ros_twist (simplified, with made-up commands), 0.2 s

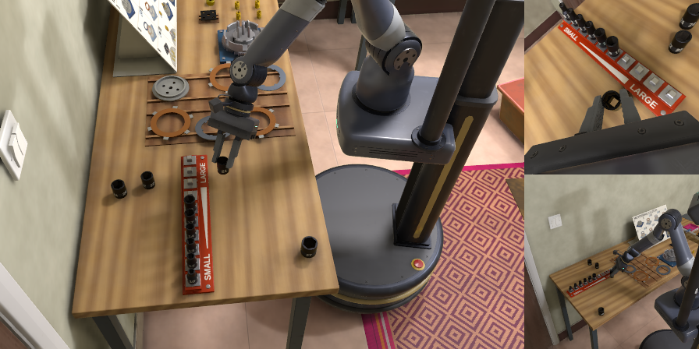R 463 323 79, 20 60 -78, 95 -31 1, 28. Base. Camera 280 1109 1045, 7 -61 -79, -99 -12 1

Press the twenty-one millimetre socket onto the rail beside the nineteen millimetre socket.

twist: {linear: {x: 0.148, y: 0.153, z: 0.018}, angular: {x: 0.04, y: 0.00, z: -0.34}}
gripper: {position: 0.000}
cmd_vel: {linear: {x: 0.000, y: 0.000}, angular: {z: 0.00}}
